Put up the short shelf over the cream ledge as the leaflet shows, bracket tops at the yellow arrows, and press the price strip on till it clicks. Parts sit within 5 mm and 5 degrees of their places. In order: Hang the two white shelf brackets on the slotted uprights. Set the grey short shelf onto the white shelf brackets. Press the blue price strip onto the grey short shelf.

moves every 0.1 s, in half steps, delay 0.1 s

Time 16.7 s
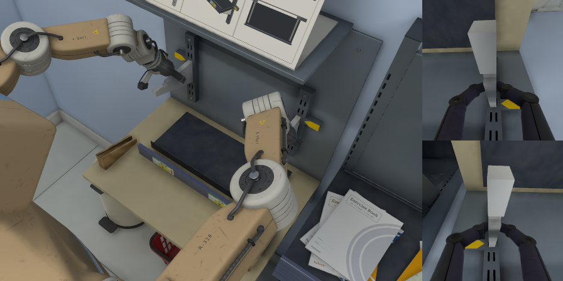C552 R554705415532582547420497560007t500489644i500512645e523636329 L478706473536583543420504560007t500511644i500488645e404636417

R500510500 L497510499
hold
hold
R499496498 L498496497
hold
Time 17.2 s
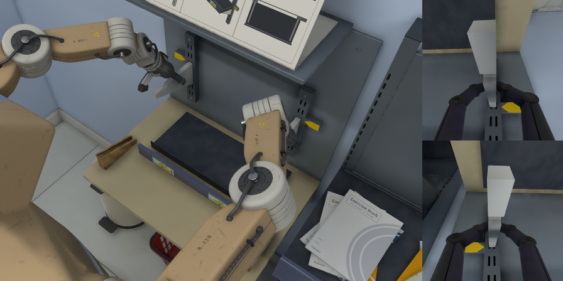C552 R554707415532582547420497560007t500489644i500512645e523637329 L478707473536583543420504560007t500511644i500488645e404638417

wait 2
R499498498t500523487i500467480 L497498499t500477488i500534480
Rt500504498i500493498 Lt500496498i500507498
Rt500498500i500501500 Lt500502500i500499500
Rt500496500i500503500 Lt500504500i500497500
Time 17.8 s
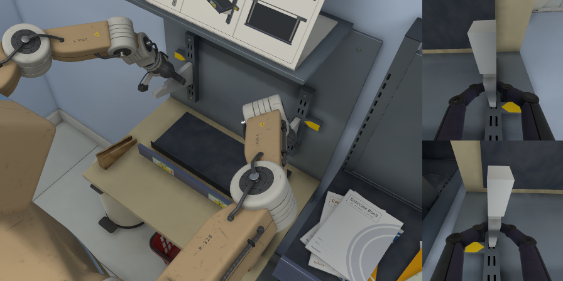C552 R554707415532582547420497560008t500488644i500513645e523637329 L478707473536583543420504560008t500512645i500487645e404637417

hold
hold
Li500499500
hold
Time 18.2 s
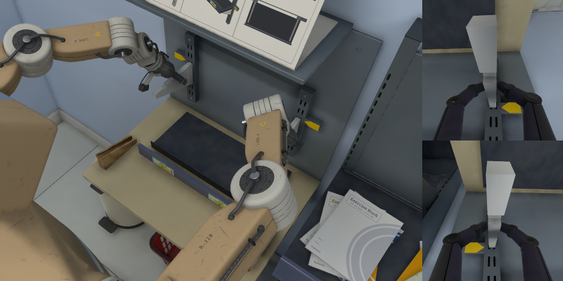C552 R554707416532582547420497560014t500484644i500515645e523637329 L478707473536583543420504560015t500516645i500484645e404637417

R494490490t500494501i500506501 L491490489t500506500i500494500
R484476477t500493501i500507501 L481476477t500507501i500494501
R472462463500498500500t500493501i500507501 L471462461t500507501i500494501
R463454448498494501500t500496501 L461454449501506502500t500504501i500496501
